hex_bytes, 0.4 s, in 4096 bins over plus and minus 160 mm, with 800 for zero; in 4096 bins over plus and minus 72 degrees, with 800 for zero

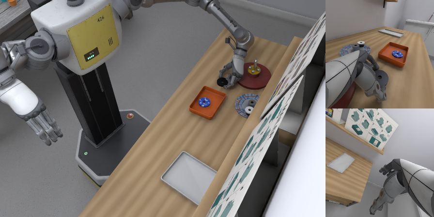R -380 691 512, 0 100 0, 73 0 -68, 104, tips 9 -10 133, 25 112 135, 7 113 135, -11 113 131. L 214 1177 1082, -62 78 -12, -23 -3 97, 36, tips 13 -15 126, 16 -87 127, 7 -47 80, -11 -43 71. Base. Camera 1187, -6 78 62, 100 7 0

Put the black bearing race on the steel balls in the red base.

8008008008008008000008008008008008008008008008008008008007FB800802800800800B887F67DD81080683A7FA8008007F38008007F3800800800
